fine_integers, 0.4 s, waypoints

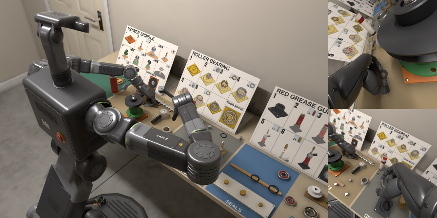R 358 -220 203, -6 34 -94, 98 17 0, 19, tips 15 23 124, 15 71 125, 6 43 74, -10 40 66, -22 39 60. L 488 99 -2, 0 -1 -100, -34 94 -1, 17, tips 17 -21 107, 18 -62 108, 6 -44 66, -10 -40 58, -21 -40 53. Base. Camera -384 -811 1054, 56 51 -65, 67 -74 0
35784,-21960,20306,-18355,-21902,-3242,1896,1501,2295,12429,1498,7052,12540,620,4329,7415,-1004,4024,6608,-2159,3929,5957,48786,9901,-240,5482,-30918,85,1689,1691,-2106,10715,1779,-6233,10829,634,-4357,6579,-952,-4006,5840,-2133,-4047,5318,0,0,0

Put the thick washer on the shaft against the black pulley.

35782,-21941,20319,-18359,-21907,-3237,1883,1533,2261,12390,1503,7062,12494,610,4329,7390,-1007,4030,6577,-2132,3952,5929,48233,9869,2599,5759,-30859,73,183,1601,-2314,10584,1885,-5545,10512,634,-4462,6242,-1051,-4164,5657,-2115,-4130,5185,-16,-6,1
